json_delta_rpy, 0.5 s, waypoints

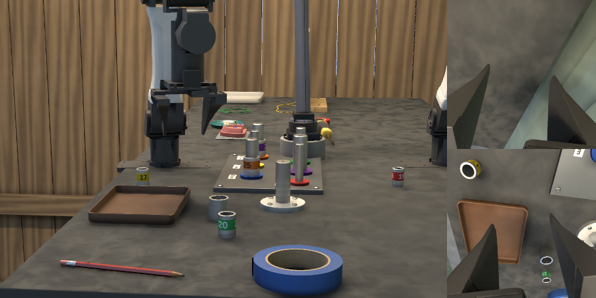R 295 -244 118, 1 -1 -100, -22 98 -1, 67. L 397 296 112, -1 -1 -100, -3 100 -1, 75. Camera 1616 -162 349, -98 -1 -20, -1 100 0

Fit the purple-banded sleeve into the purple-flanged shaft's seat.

{"right": {"position": {"x": -92.5, "y": 45.0, "z": -1.4}, "rotation": {"roll": 0.5, "pitch": -4.2, "yaw": 11.8}, "grip": 0.81}}
